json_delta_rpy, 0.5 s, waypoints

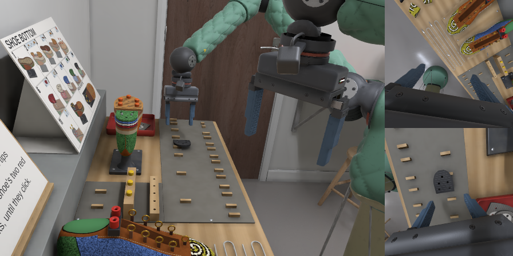R 406 -666 70, 11 13 -99, 80 -59 1, 71. L 769 -115 318, 0 0 -100, 0 -100 0, 110. Camera 1215 81 524, -70 -59 -40, -67 73 10

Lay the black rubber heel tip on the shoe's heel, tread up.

{"right": {"position": {"x": 10.9, "y": 29.0, "z": -28.2}, "rotation": {"roll": 0.7, "pitch": 0.0, "yaw": -3.7}}, "left": {"position": {"x": 0.6, "y": -1.0, "z": -0.6}, "rotation": {"roll": 0.0, "pitch": 0.0, "yaw": -0.1}}}
